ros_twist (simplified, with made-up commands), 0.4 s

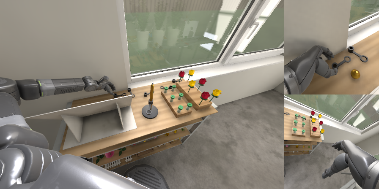R 313 -394 389, 0 0 -100, 100 0 0, 96, tips 15 -12 123, 21 106 124, 4 106 125, -13 107 122, -28 104 102. L 517 417 73, 19 -39 -90, -90 -43 0, 40, tips 15 -19 124, 24 -74 125, 6 -74 125, -10 -40 66, -21 -39 60. Base. Head 18 45. Camera 68 26 591, 67 22 -71, 32 -95 0

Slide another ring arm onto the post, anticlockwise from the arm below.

right_twist: {linear: {x: 0.000, y: 0.000, z: 0.000}, angular: {x: 0.00, y: 0.00, z: 0.00}}
right_gripper: {position: 0.096}
right_thumb: {thumb_x: 0.000, thumb_y: 0.000, thumb_z: 0.000}
right_index: {index_x: 0.000, index_y: 0.000, index_z: 0.000}
right_middle: {middle_x: 0.000, middle_y: 0.000, middle_z: 0.000}
right_ring: {ring_x: 0.000, ring_y: 0.000, ring_z: 0.000}
right_little: {little_x: 0.000, little_y: 0.000, little_z: 0.000}
left_twist: {linear: {x: 0.001, y: -0.003, z: -0.022}, angular: {x: 0.00, y: 0.00, z: 0.00}}
left_gripper: {position: 0.040}
left_thumb: {thumb_x: 0.000, thumb_y: 0.000, thumb_z: 0.000}
left_index: {index_x: 0.000, index_y: 0.000, index_z: 0.000}
left_middle: {middle_x: 0.000, middle_y: 0.000, middle_z: 0.000}
left_ring: {ring_x: 0.000, ring_y: 0.000, ring_z: 0.000}
left_little: {little_x: 0.000, little_y: 0.000, little_z: 0.000}
cmd_vel: {linear: {x: 0.000, y: 0.000}, angular: {z: 0.000}}
head: {pan: 0.00, tilt: 0.00}
